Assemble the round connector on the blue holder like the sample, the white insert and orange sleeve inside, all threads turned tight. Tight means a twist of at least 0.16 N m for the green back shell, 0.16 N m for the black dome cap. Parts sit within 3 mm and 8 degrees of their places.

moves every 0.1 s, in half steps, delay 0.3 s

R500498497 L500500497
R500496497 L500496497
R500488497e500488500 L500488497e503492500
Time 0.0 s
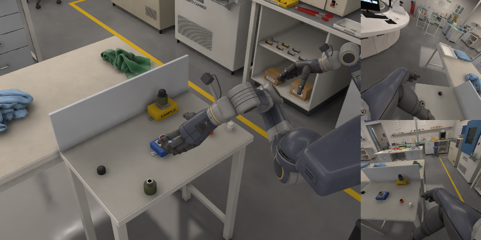C540 R604714551443575467455505589096t515488623i521606624m504606625r487607622l472604602e692735526 L494688458447561559559476577096t515512623i521394624m504394625r487393622l472396602e570694502

R500476497e500476500 L500476497e503480500
R502464499e500466500 L500466497e503470500
R502456499e498460501 L502456496e500462500
R500448497e496452505 L500448497e499454498
R500452497e498456504 L500452497e500458500
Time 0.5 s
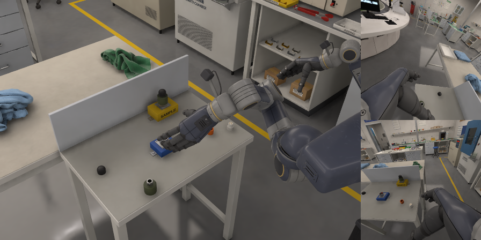C540 R604710551443575467455505589096t515488623i521606624m504606625r487607622l472604602e692732527 L494684458447561559559476577096t515512623i521394624m504394625r487393622l472396602e570691502

R500460497e498460501 L502460499e500464500
R500462497e500462500 L502462499e503466500
R500462497e499464498 L500462497e503466500
R500460497e499462498 L500462497e501464502
R500458497e500460500 L500460497e501464502
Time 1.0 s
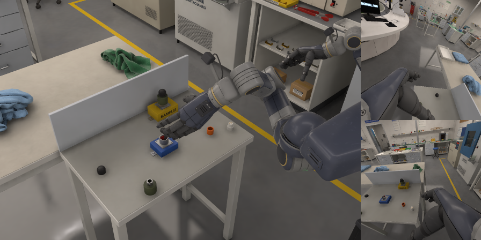C540 R604697551443575467455505589096t515488623i521606624m504606625r487607622l472604602e692720527 L494672458447561559559476577096t515512623i521394624m504394625r487393622l472396602e570679502

R500458497e500458500 L500458497e500462500
R502458499e500458500 L500456497e500460500
R502458499e500460500 L500458497e503462500
R500460497e498462501 L500460497e503464500
R500464497e499464498 L500464497e503468500
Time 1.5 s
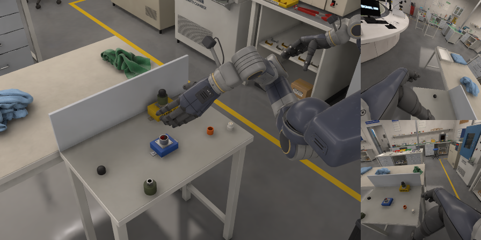C540 R604686551443575467455505589096t515488623i521606624m504606625r487607622l472604602e692709527 L494660458447561559559476577096t515512623i521394624m504394625r487393622l472396602e570668502

R500460497e499460498 L502460496e503464500
R500456497e500458500 L502458496e503462500
R500458497e500460500 L500460497e503464500
R500462497e499462498 L500462497e503466500
R500468497e501466494 L502466499e504470502
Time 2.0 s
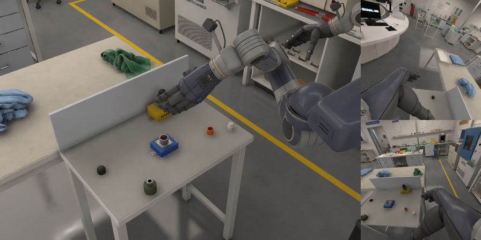C540 R604675551443575467455505589096t515488623i521606624m504606625r487607622l472604602e692698527 L494649458447561559559476577096t515512623i521394624m504394625r487393622l472396602e570657502

R500476497e501474494 L502476499e506478501
hold
R502496499
L500498497
R500496497
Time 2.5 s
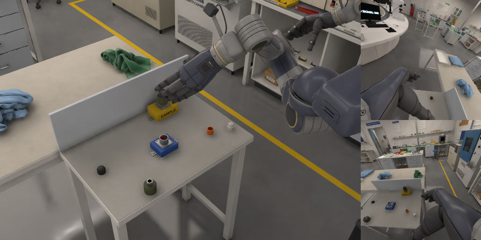C540 R604667551443575467455505589096t515488623i521606624m504606625r487607622l472604602e692688526 L494641458447561559559476577096t515512623i521394624m504394625r487393622l472396602e570647502

hold
hold
B503502503
B511506510
B521511519
B530516527
